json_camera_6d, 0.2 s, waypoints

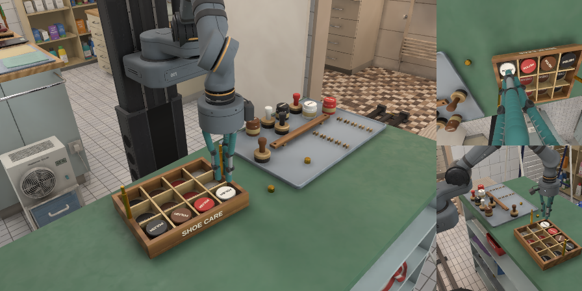R 15 69 842, 5 85 53, -34 51 -79, 15. Base. Camera 602, -5 -85 -53
{"arm": {"position": [0.015, 0.069, 0.842], "rotation": [0.940, 0.136, -0.312, -0.336, 0.513, -0.790], "gripper": 0.015}, "base": [0.000, 0.000, 0.000]}

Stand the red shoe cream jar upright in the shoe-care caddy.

{"arm": {"position": [0.025, 0.024, 0.830], "rotation": [0.941, 0.138, -0.310, -0.335, 0.516, -0.789], "gripper": 0.054}, "base": [0.000, 0.000, 0.000]}
